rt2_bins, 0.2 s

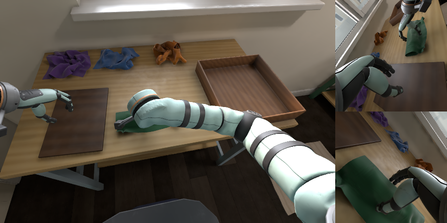R 493 -2 21, 0 -1 -100, 100 4 0, 62, tips 13 2 105, 18 77 105, 3 76 105. L 475 226 112, 0 0 -100, -71 71 0, 36, tips 13 -15 105, 18 -63 105, 3 -64 105. Base. Camera 201 -14 488, 52 -14 -84, -18 -98 5

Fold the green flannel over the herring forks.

0 128 128 125 128 128 128 59 128 128 128 128 128 128 128 128 128 128 128 128 128 128 128 143 128 128 128 128 128 128 128 128 128 128 128 128
